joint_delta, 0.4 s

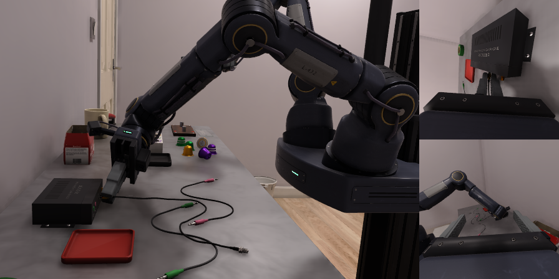R joints 26 8 6 129 78 70 38, 397 -121 1074, 40 91 -7, 92 -40 1, 110. L joints 3 67 20 78 80 -87 55, 609 266 824, 26 80 -55, 0 -57 -82, 7. Torso joints 467. Camera 538 958 1058, -15 -97 -18, -99 14 6

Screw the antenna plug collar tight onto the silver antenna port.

R500501500500500500499500 L500501502498501500498515
